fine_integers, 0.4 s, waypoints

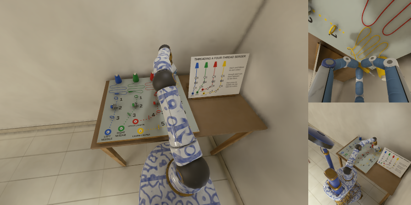R 689 -82 859, 7 -34 -94, 99 14 2, 9, tips 0 -12 131, 12 5 132, -12 6 132. Base. Head -7 51. Camera 15 142 1429, 62 -7 -78, -11 -99 0
68950,-8233,85868,18671,21506,-3064,917,0,-1183,13143,1171,549,13185,-1158,590,13214,0,0,0,-1148,8974

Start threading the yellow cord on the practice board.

69195,-8044,85969,21665,18629,-1835,713,0,-1176,13148,983,503,13094,-1028,588,13142,-1,-8,0,-1148,8974
